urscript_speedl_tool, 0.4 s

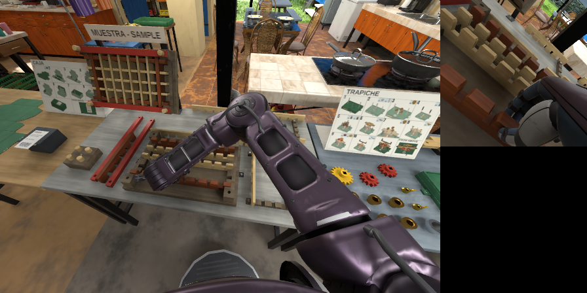R -157 525 289, -3 100 -3, 14 3 99, 12, tips 13 27 105, 20 51 105, 5 51 105, -9 36 47, -18 35 43. Base. Camera 604, 0 76 64, 100 0 0

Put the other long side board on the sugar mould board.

speedl(in_tool([0.004, 0.000, 0.018, 0.00, -0.05, 0.00]), a=5)
rq_move(255)
set_thumb([0.000, 0.000, 0.000])
set_index([0.000, 0.000, 0.000])
set_middle([0.000, 0.000, 0.000])
set_ring([0.000, 0.000, 0.000])
set_little([0.000, 0.000, 0.000])
set_base([0.000, 0.000, 0.000])
